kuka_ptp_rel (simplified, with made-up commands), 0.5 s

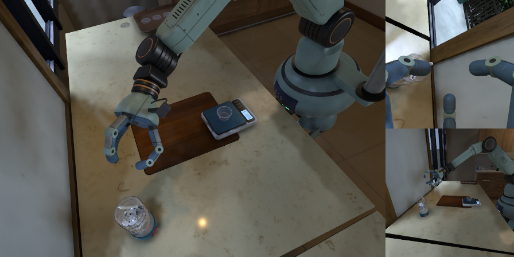R joints -6 29 84 95 40 -55, 688 237 269, 60 71 -37, 79 -44 43, 54, tips 0 -35 136, 31 18 137, -31 17 137. Torso joints 167. Camera 606 503 659, -17 -58 -79, -92 38 -8

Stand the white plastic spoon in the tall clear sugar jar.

END
